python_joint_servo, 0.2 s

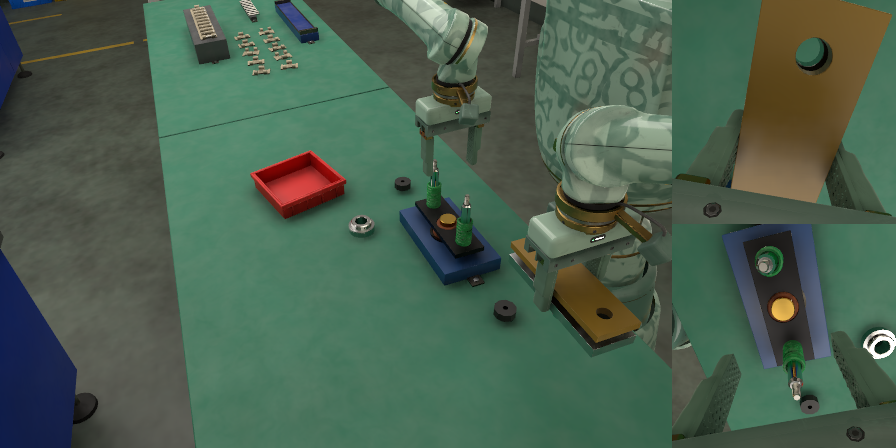R joints 100 17 -102 112 -119 94 -22, 372 -18 183, 0 0 -100, 100 -2 0, 72. L joints 106 68 -109 122 -121 95 -67, 392 311 186, 0 0 -100, 100 -3 0, 56. Torso joints 354. Base. Camera 774 669 687, -21 -75 -62, -94 33 -8
right.servo_j([1.742, 0.291, -1.774, 1.949, -2.077, 1.643, -0.389])
right.gripper.move(0.072)
left.servo_j([1.846, 1.186, -1.901, 2.128, -2.110, 1.667, -1.170])
left.gripper.move(0.056)
torso.move(0.354)
base.move(0.000, 0.000, 0.000)

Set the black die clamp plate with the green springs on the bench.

right.servo_j([1.671, 0.274, -1.820, 1.923, -2.141, 1.587, -0.357])
left.servo_j([1.808, 1.178, -1.933, 2.114, -2.124, 1.597, -1.140])
left.gripper.move(0.045)
torso.move(0.353)
